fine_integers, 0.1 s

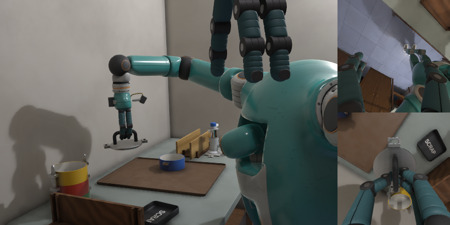R 433 -362 220, -1 -1 -100, -19 98 -1, 0, tips 0 -3 144, 12 3 145, -12 3 145. L 302 409 450, 0 0 -100, 0 -100 0, 126, tips 0 75 145, 12 -74 147, -12 -74 147. Base. Camera 418 744 454, -12 -98 -15, -99 13 -4
43344,-36187,22023,2914,-31163,127,0,0,-272,14358,1151,336,14486,-1152,284,14542,30232,40923,45030,-31390,8,11,12610,0,7513,14545,1152,-7408,14654,-1152,-7407,14654,0,0,0

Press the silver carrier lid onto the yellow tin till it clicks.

47536,-34610,22123,5351,-30845,141,0,0,946,13701,1151,-539,14086,-1152,-715,14028,30212,40918,45084,-31398,7,-5,12610,0,7513,14545,1151,-7408,14654,-1151,-7408,14654,3,4,0
